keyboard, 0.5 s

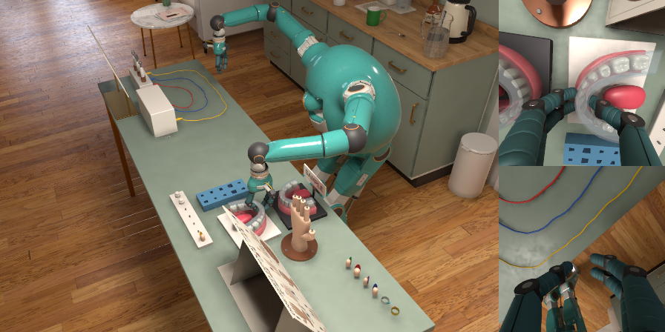R -186 1088 2114, -1 100 0, 25 0 97, 25, tips 0 -22 146, 12 20 147, -12 20 147. L -9 1142 1177, -1 100 -1, -87 -1 -49, 14, tips 0 16 145, 12 -15 147, -12 -15 147. Base. Camera 2039, -3 63 78, 100 4 0

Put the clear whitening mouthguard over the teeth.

L> f6 x14
